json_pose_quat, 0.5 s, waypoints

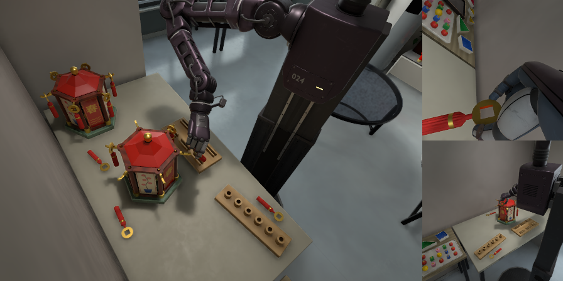R 358 -189 292, 33 -3 -95, 70 67 22, 22, tips 12 15 105, 12 62 105, 5 36 59, -8 35 51, -18 33 47. Base. Camera 743 23 910, -57 -25 -78, -54 83 12
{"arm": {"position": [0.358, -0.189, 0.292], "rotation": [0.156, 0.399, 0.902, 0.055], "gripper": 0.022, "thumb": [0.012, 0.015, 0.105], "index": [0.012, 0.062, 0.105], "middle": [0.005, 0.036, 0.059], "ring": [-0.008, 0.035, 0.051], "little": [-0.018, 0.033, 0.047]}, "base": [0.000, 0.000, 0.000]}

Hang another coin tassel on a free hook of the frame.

{"arm": {"position": [0.345, -0.195, 0.268], "rotation": [0.211, 0.448, 0.866, 0.076], "gripper": 0.007, "thumb": [0.012, 0.020, 0.104], "index": [0.012, 0.057, 0.105], "ring": [-0.008, 0.035, 0.052], "little": [-0.018, 0.033, 0.048]}}
